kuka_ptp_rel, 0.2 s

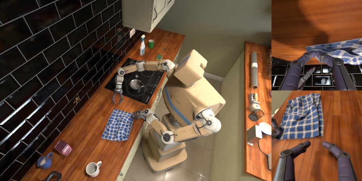R joints 46 51 -46 63 -63 15 129, 482 -330 964, 34 64 -69, 79 -59 -17, 31, tips 0 -25 146, 0 23 146. L joints 47 -8 -88 74 -20 -49 -18, 381 -169 926, 46 -52 -72, 74 67 0, 0, tips 0 3 145, 0 -7 146. Torso joints 630. Camera 625 515 2165, -24 -60 -77, -94 34 3

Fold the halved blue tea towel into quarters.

R: PTP_REL {A1 3.06, A2 -2.31, A3 -1.53, A4 1.59, A5 -1.78, A6 -6.12, A7 3.16}
R: GRIP(25.0)
R: SET_thumb({thumb_x 0.0, thumb_y 1.2, thumb_z 0.0})
R: SET_index({index_x 0.0, index_y -0.9, index_z 0.0})
